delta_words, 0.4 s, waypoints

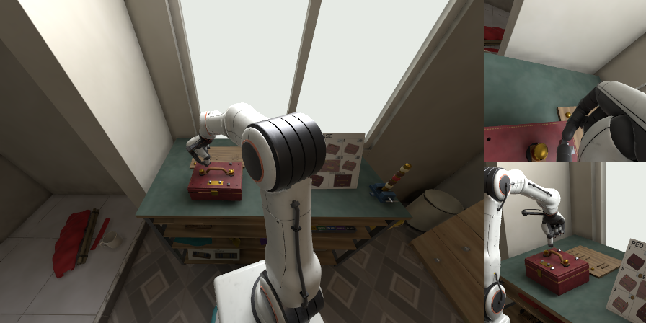R -204 567 604, 9 100 -1, -76 8 65, 0, tips 25 51 154, 26 80 157, 9 64 89, -15 61 80, -31 59 72. Base. Camera 709, 0 68 74, 100 0 0

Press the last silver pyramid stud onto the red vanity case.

R right 5 up 12 near 87 tipnear 1 ccw 24t500504498i500496498m500500500r500500500l501500500
